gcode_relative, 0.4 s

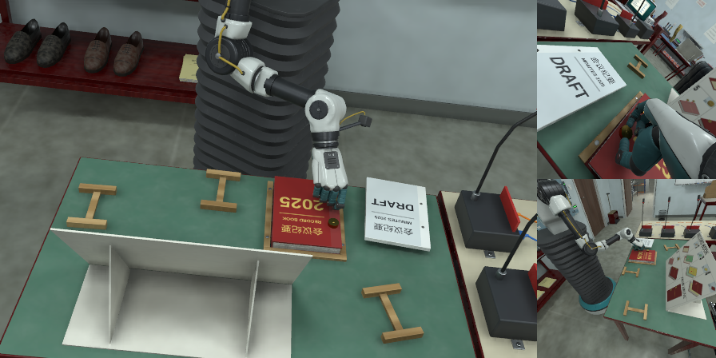R 425 -417 23, 0 1 -100, 72 -69 0, 10, tips 18 29 106, 18 64 107, 6 43 69, -10 40 62, -21 40 56. Base. Camera 765 -1425 991, -34 67 -66, 84 53 11

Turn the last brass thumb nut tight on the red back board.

G91 G1 X-0.7 Y1.1 Z0.0 A0.1 B-0.1 C-28.7 S0.0
M100 (thumb) 1.9 12.8 -8.3
M100 (index) 2.1 -10.8 -8.9
M100 (middle) 0.0 0.1 -2.8
M100 (ring) 0.1 0.3 -3.0
M100 (little) -0.2 1.1 -2.5
